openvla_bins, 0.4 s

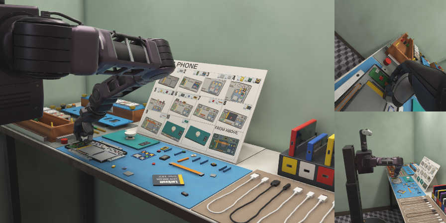R -273 102 1137, -3 97 24, -77 -17 62, 4, tips 14 27 90, 15 52 92, 6 36 62, -8 34 55, -18 33 50. Base. Camera 387, 3 -97 -24

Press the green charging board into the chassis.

118 132 120 128 128 128 0 128 128 128 128 126 129 128 128 129 128 128 129 128 128 129 128 128 128
